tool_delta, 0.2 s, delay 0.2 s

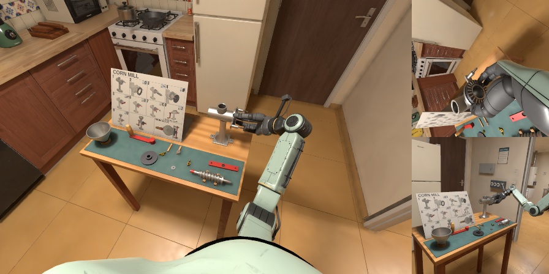R 143 564 607, -91 11 39, 31 81 50, 67, tips 20 20 148, 31 104 150, 8 107 150, -13 52 67. Base. Head 31 49. Camera 739, 0 75 66, 100 0 0

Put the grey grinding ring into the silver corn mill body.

R500500506500500500535t500477500i500519499m501517500r500498506 B500500500 E499500
